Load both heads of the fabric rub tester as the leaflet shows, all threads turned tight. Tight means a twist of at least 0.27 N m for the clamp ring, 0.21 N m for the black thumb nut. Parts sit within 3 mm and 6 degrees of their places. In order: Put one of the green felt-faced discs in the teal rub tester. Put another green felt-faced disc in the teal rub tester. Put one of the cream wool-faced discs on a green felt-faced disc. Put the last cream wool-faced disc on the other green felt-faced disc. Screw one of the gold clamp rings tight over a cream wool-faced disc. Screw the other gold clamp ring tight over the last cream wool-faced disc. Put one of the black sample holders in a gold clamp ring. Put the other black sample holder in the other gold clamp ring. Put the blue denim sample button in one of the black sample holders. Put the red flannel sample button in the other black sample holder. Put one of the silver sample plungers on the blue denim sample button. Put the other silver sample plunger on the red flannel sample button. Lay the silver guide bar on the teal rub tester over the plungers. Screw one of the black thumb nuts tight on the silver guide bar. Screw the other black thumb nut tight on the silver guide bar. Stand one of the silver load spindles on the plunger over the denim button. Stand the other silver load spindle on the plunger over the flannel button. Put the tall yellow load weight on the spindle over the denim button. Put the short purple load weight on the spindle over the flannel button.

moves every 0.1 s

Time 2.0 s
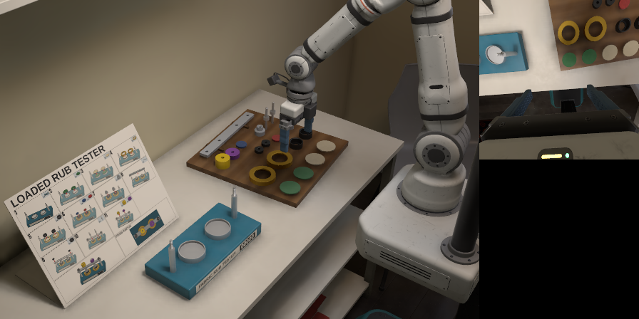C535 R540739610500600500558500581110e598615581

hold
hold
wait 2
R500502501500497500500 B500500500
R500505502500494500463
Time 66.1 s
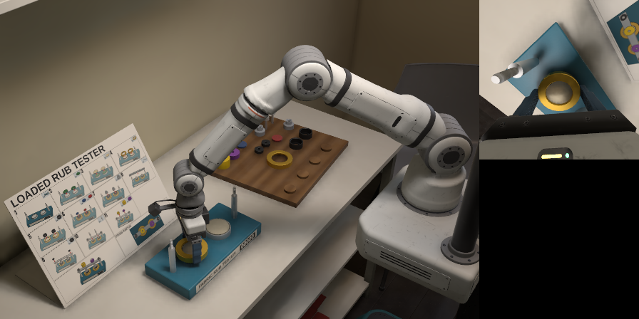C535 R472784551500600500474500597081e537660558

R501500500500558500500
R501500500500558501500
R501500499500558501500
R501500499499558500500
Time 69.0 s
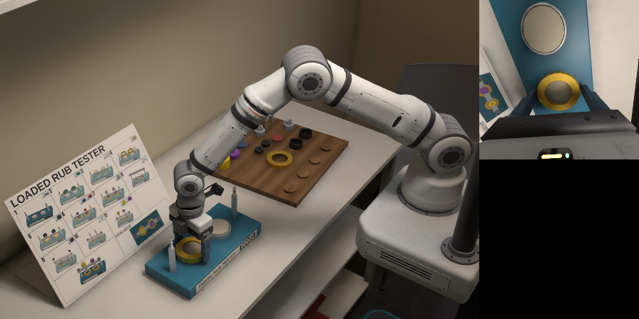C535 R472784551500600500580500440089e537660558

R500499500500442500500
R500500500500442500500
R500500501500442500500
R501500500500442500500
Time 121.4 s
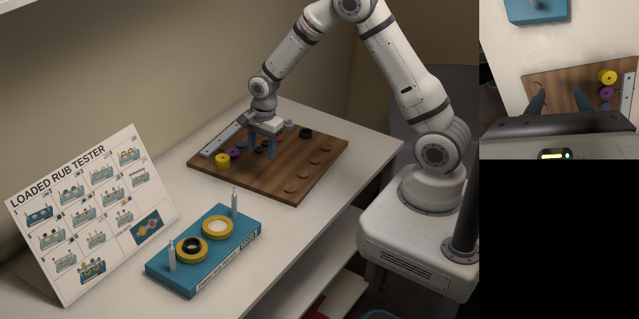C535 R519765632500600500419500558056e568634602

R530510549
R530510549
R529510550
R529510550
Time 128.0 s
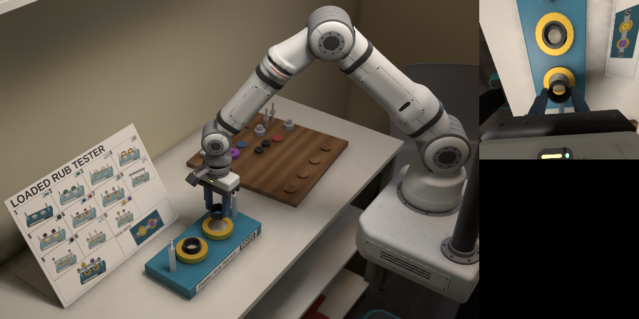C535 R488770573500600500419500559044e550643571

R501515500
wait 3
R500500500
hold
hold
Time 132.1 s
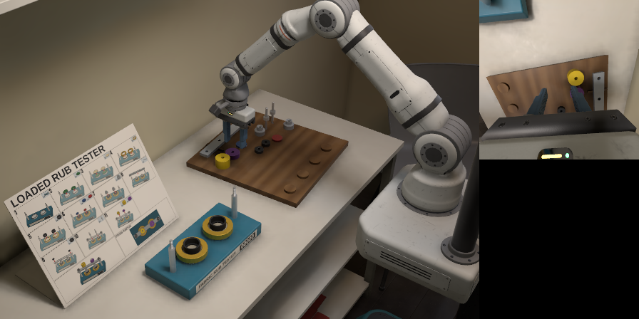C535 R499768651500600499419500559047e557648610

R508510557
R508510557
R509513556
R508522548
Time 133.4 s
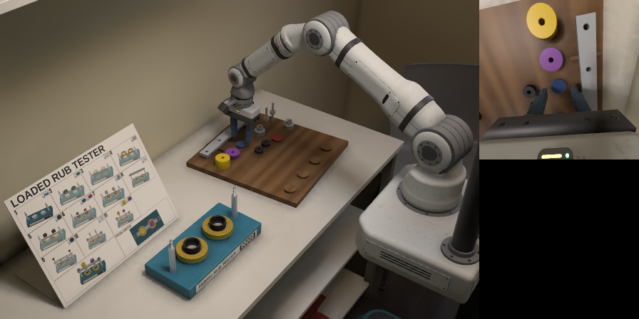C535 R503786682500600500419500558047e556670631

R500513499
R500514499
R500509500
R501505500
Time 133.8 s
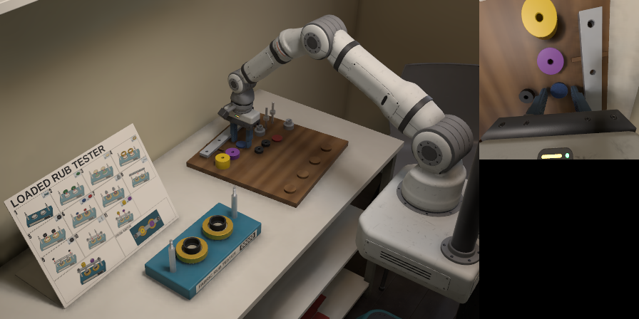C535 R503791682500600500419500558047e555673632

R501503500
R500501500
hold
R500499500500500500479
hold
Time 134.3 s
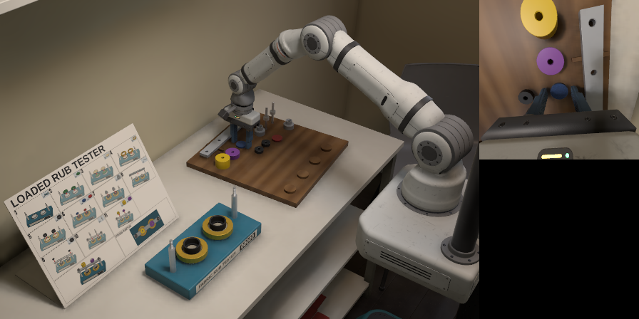C535 R503791682500600500419500558047e555674632

hold
hold
hold
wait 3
R500491500
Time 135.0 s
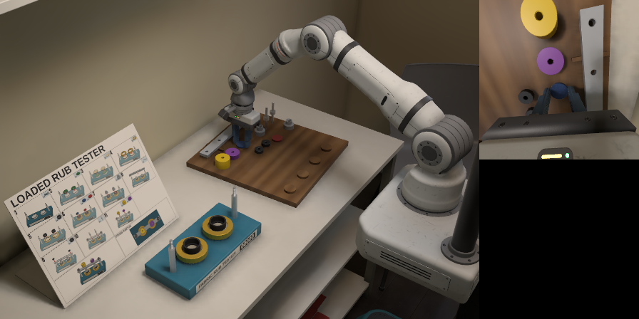C535 R503791682500600500419500558035e555674632

R499482498
R498472490
R495469478
R491476463
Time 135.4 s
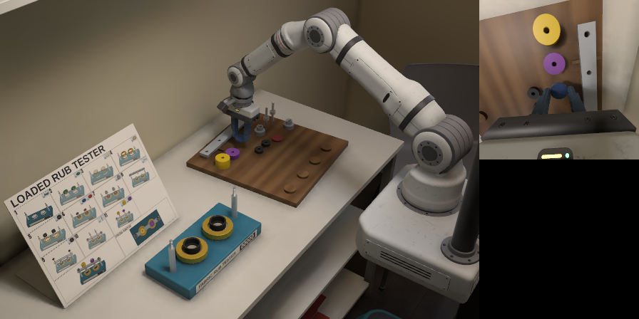C535 R502782678499600500419499559035e556666628

R488487451
R487494445
R486494445
R487494445
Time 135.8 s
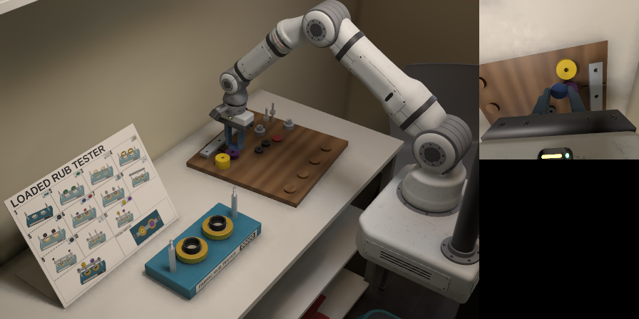C535 R497778657500600500419500559035e554657617

R486494445
R487495445
R487494445
R487494445
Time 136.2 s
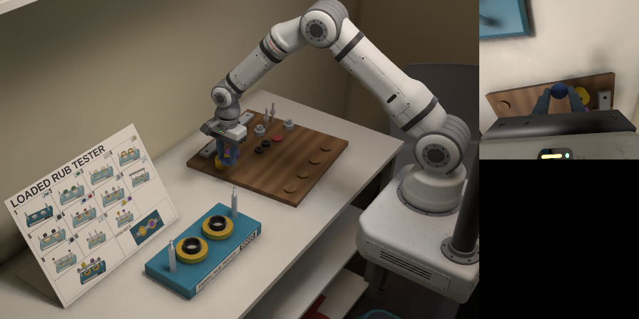C535 R492775634500600500419500559035e551652604

R486494445
R486494445
R486494445
R487494445
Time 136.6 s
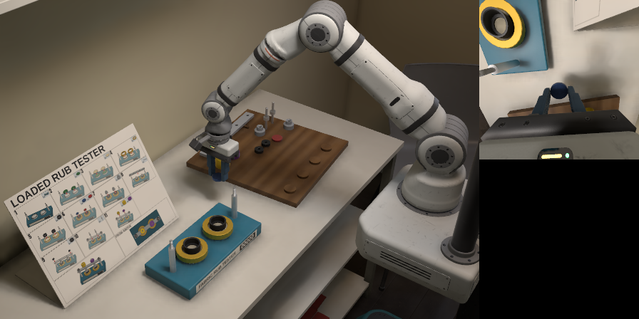C535 R486773611500600500419500559035e548648591

R487495445
R486494446
R486494445
R486494445
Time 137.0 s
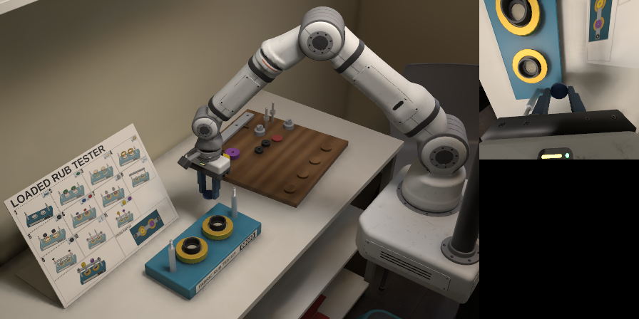C535 R481771588500600501419500559035e546647579

R487495445
R487495445
R487494445
R488494447
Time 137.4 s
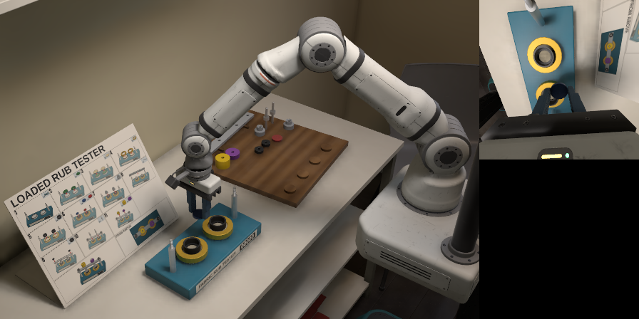C535 R476769568500600501419500559035e545648567

R488497452
R492506467
R496514482
R499511494
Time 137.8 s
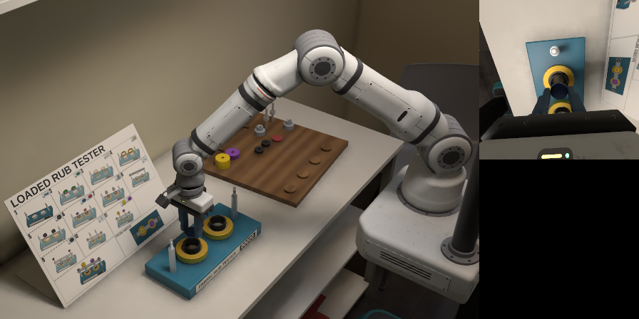C535 R472770551500600500419500558035e542652559

hold
hold
R500500501
hold
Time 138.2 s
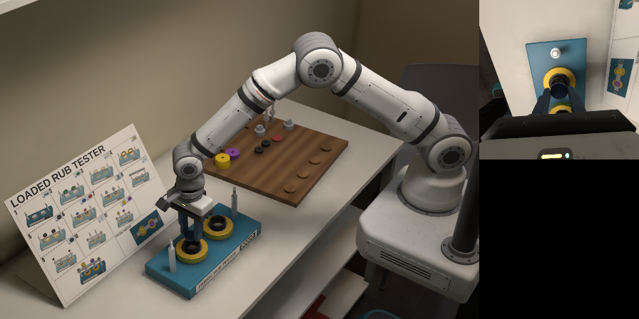C535 R472772551500600500419500558035e542653559

hold
hold
R500507500
R500515501
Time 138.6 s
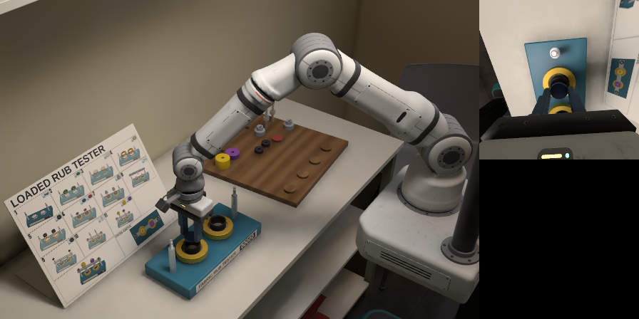C535 R472773551500600500419500559035e542653559

R500516501
R500511501
R500505500
R501503500
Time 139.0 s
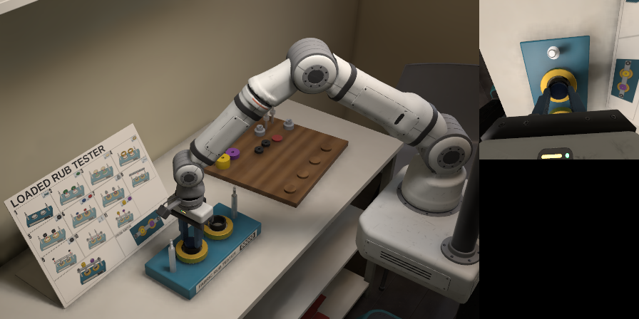C535 R472778551500600500419500559035e540656559

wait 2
R500500500
hold
R500500500500500500510
hold
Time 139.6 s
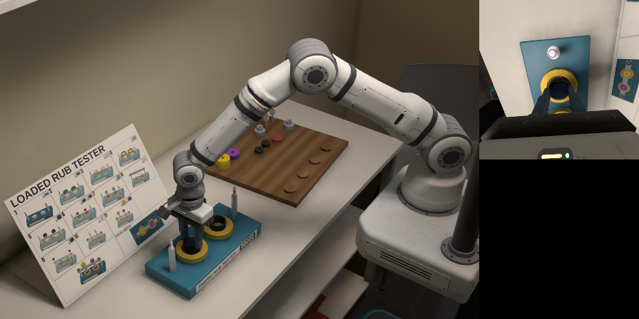C535 R472778551500600500419500559039e539656559

hold
hold
hold
hold
R500491500
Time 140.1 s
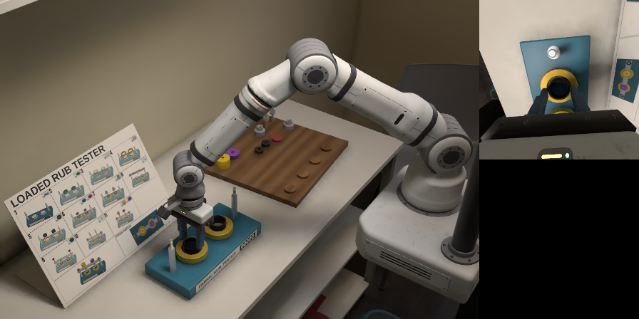C535 R472778551500600500419500559045e539656559

R500481500500500500503
R500466500
R501456501
R504451510
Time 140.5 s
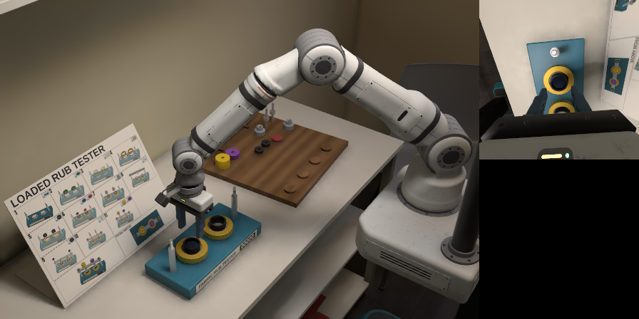C535 R472766551500600500419500558048e544649559

R510455522
R516473536
R520491546
R522504551
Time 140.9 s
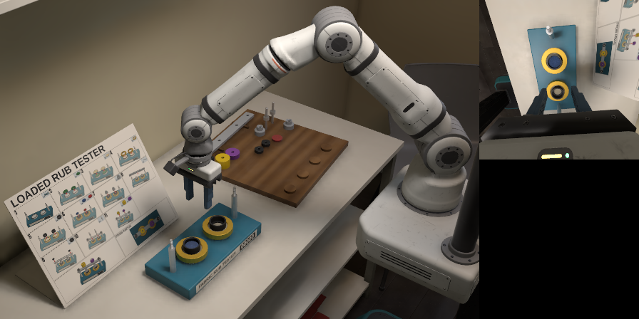C535 R478754564500600500419500558048e552640566

R523506552
R524508551
R523508552
R522508552
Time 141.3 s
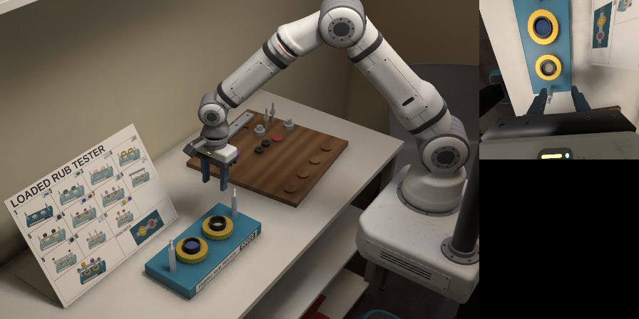C535 R487757586500600500419500558048e556637577

R523508552
R523508551
R523508551
R523508552
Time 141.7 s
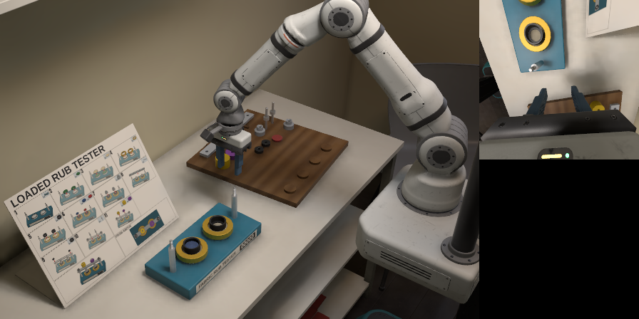C535 R496760607500600500419500558048e559636588

R523508552
R523508552
R523508551
R523508551
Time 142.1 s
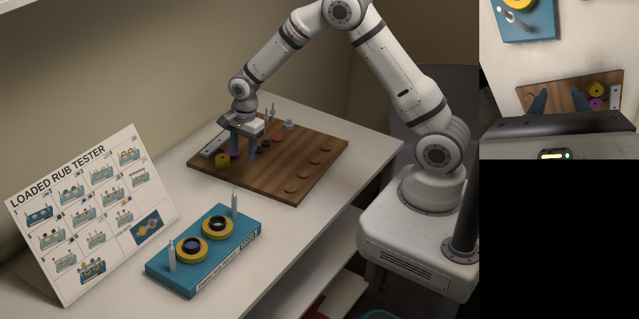C535 R504763626500600500419500558048e562638600

R523507552
R523507552
R523508551
R523509551
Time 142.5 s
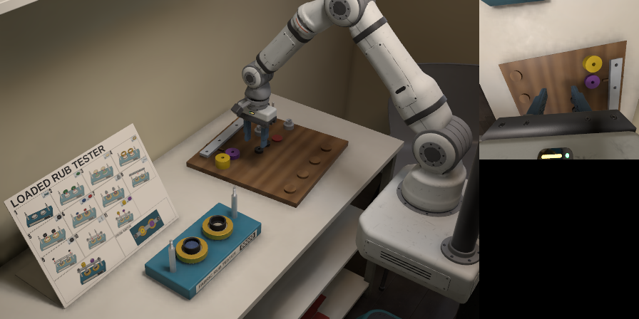C535 R515767650500600499419500558048e566641612

R523508552
R523508552
R523508551
R523509551
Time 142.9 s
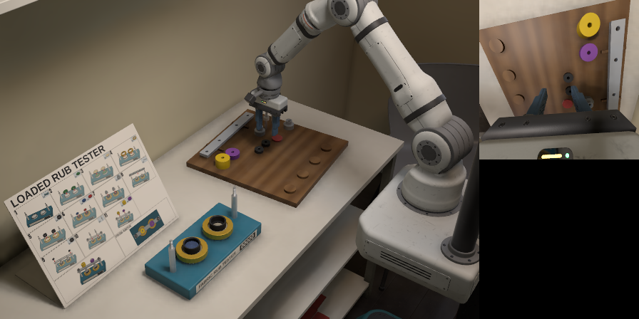C535 R524771671500600499419500558048e570647624

R522511550
R519520543
R515529533
R509531519
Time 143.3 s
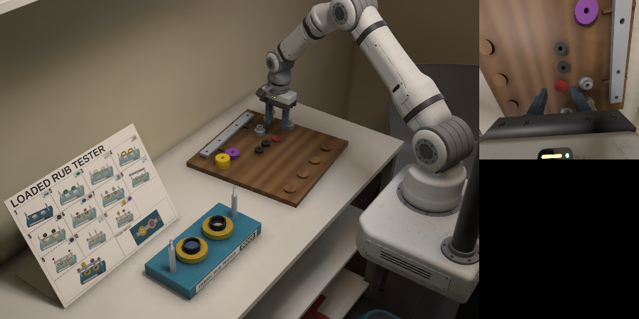C535 R532779689500600499419500558048e572656636

R503526508
R500515501
hold
hold
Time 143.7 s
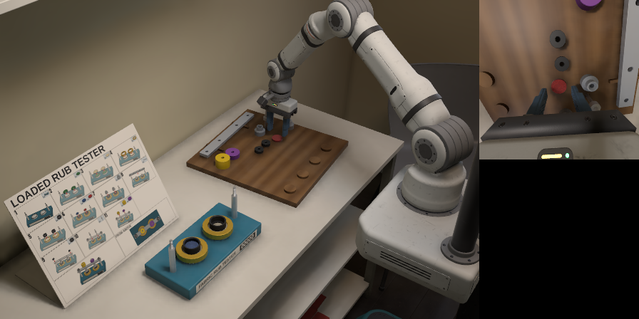C535 R532786691500600500419500559048e571662639

hold
hold
R500507500
R500514499
R500515499
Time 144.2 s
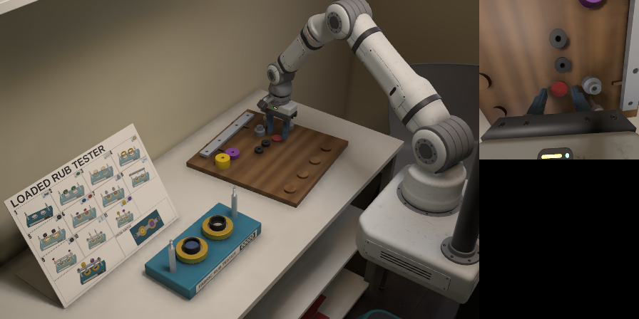C535 R532789691500600500419500559048e571663639

R500510500
R500505500
R500503500
hold
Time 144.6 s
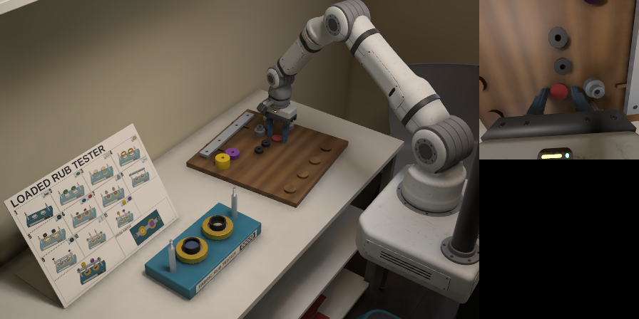C535 R532792691500600500419500559048e570665640

hold
R501499500500500500478
hold
hold
R500500500
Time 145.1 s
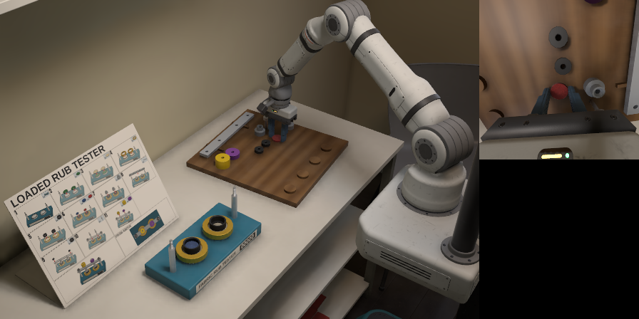C535 R533791691500600500419500559035e570665640

hold
hold
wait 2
R500491500
R499482497
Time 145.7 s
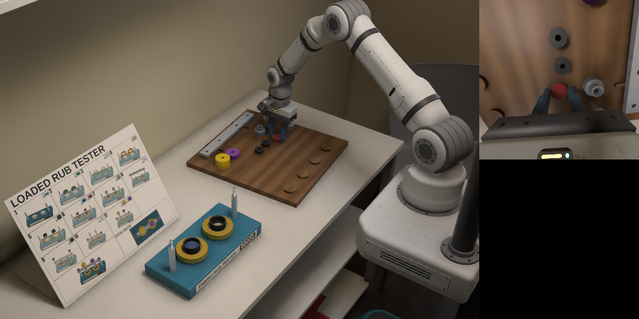C535 R532789691500600500419500559035e570665640

R494475484
R488475469
R483478457
R481482450
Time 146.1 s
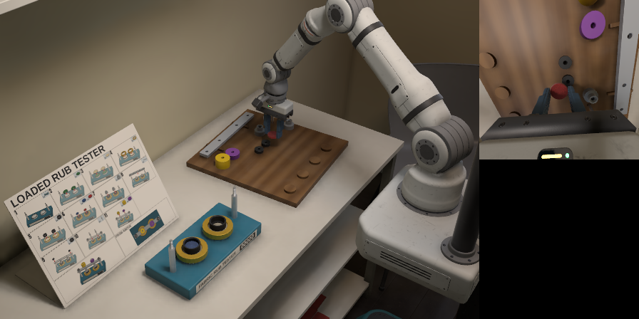C535 R527780678500600500419500559035e569655632

R480484447
R479485447
R480485448
R480485448
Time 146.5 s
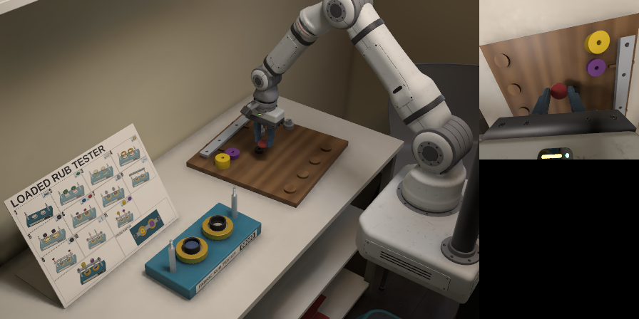C535 R519774656500600500419500559035e566646618

R480484447
R479484447
R480484448
R480485448
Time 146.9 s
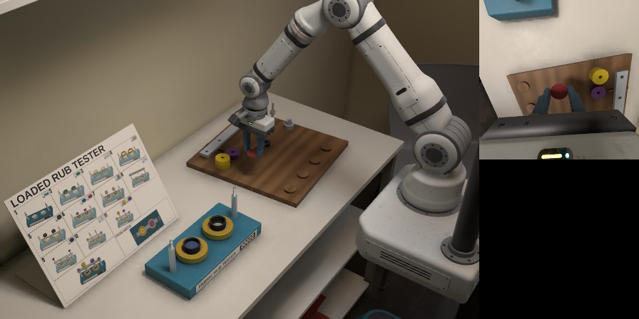C535 R511767634500600500419500559035e563639605

R480485447
R479484447
R480484448
R480484448
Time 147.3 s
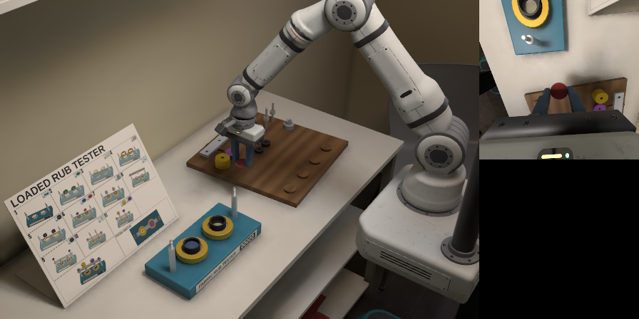C535 R503761613500600500419500559035e562635592

R480485448
R479485447
R479485447
R480486448
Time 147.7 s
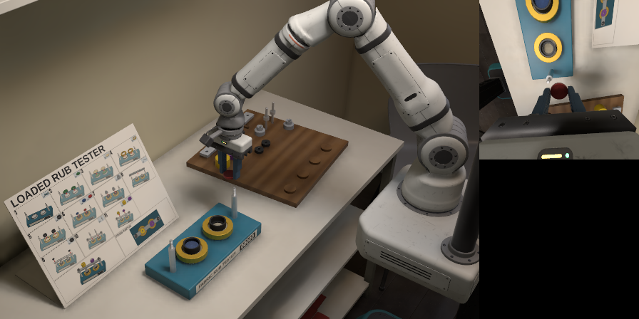C535 R495755591500600501419500559035e561633580

R480495449
R481507452
R486528465
R492541481
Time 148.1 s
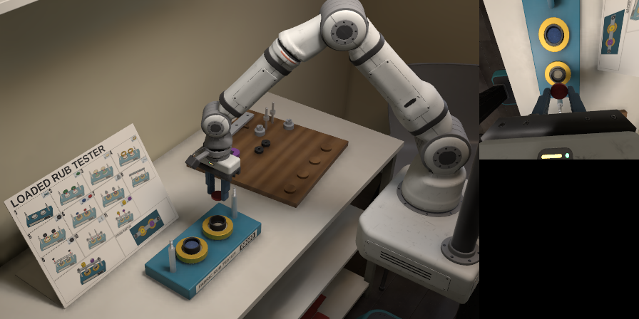C535 R488761574501600501419500558035e556637571

R498541493
R500530498
R501516500
hold
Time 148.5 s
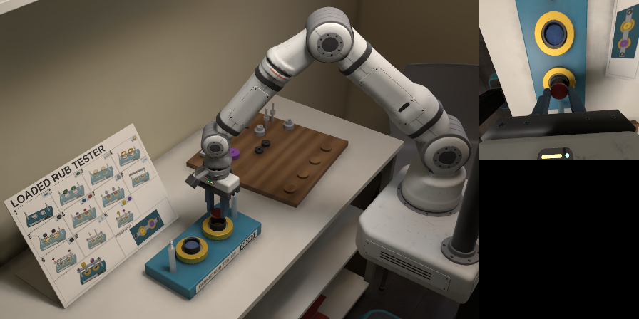C535 R488772573500600500419500559035e549643571

hold
hold
hold
R500507500
R500515499
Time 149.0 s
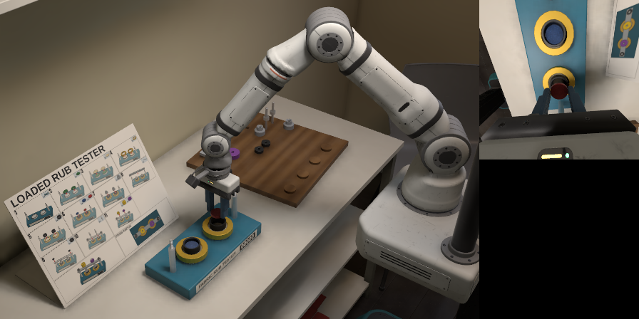C535 R488772573500600500419500559035e548644571

R500516499
R500510500
R501505500
R501503500
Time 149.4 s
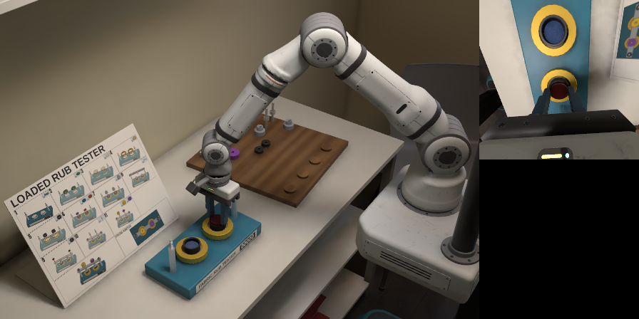C535 R488777573500600500419500559035e546647571

R500502500
hold
hold
hold
R500499500500500500510
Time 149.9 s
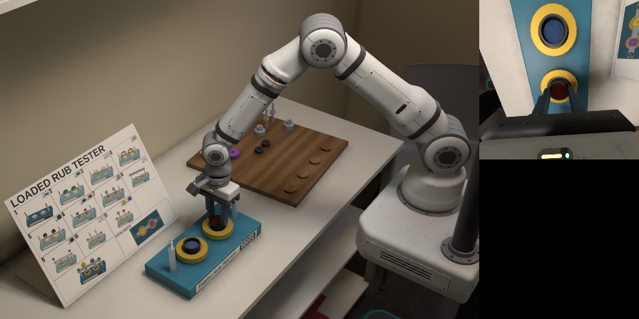C535 R488778573500600500419500559035e546647571

hold
hold
hold
hold
